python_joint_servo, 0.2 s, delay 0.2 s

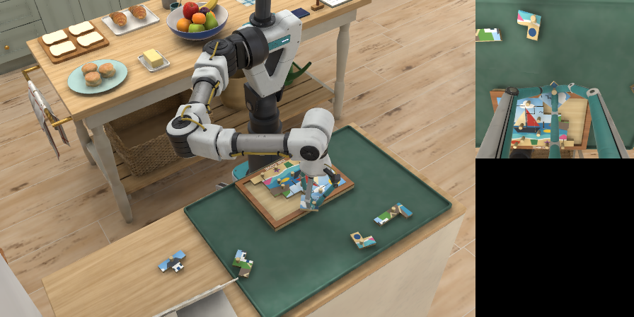R joints 97 49 -79 90 -91 100 -20, 584 -223 79, 1 0 -100, -48 -88 0, 7, tips 0 -11 198, 8 4 198, -8 5 198. Torso joints 248. Base. Camera 1322 -860 1193, -64 35 -69, 53 84 -7
arm.servo_j([1.696, 0.856, -1.382, 1.568, -1.587, 1.751, -0.357])
arm.gripper.move(0.007)
arm.move_thumb(0.000, -0.011, 0.198)
arm.move_index(0.008, 0.004, 0.198)
arm.move_middle(-0.008, 0.005, 0.198)
torso.move(0.248)
base.move(0.000, 0.000, 0.000)

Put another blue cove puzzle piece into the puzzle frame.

arm.servo_j([1.673, 0.912, -1.362, 1.758, -1.564, 1.753, -0.885])
arm.gripper.move(0.000)
arm.move_thumb(0.000, 0.000, 0.194)
arm.move_index(-0.007, -0.004, 0.192)
arm.move_middle(0.007, -0.003, 0.192)
